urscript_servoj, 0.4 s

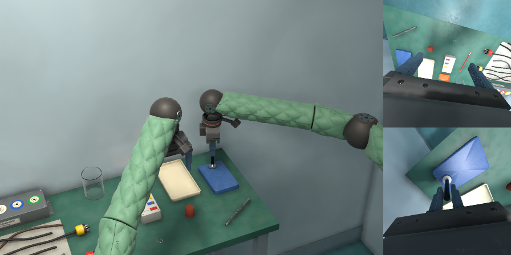R joints 93 1 -87 56 91 -94 -12, 932 186 95, 0 0 -100, -93 37 0, 19. L joints 93 65 -65 107 100 -116 44, 683 438 275, 0 0 -100, 0 100 0, 110. Torso joints 541. Camera -558 855 1364, 76 -30 -58, -38 -92 -2
servoj([1.6282, 0.0090, -1.5138, 0.9815, 1.5809, -1.6396, -0.2159]) # right
rq_move(210) # right
servoj([1.6228, 1.1395, -1.1375, 1.8733, 1.7382, -2.0169, 0.7750]) # left
rq_move(0) # left
set_torso([0.541])

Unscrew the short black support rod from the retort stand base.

servoj([1.6373, 0.0069, -1.5268, 0.9766, 1.5976, -1.6335, 0.6892]) # right
servoj([1.6260, 1.1377, -1.1364, 1.8707, 1.7401, -2.0206, 0.7754]) # left
set_torso([0.538])
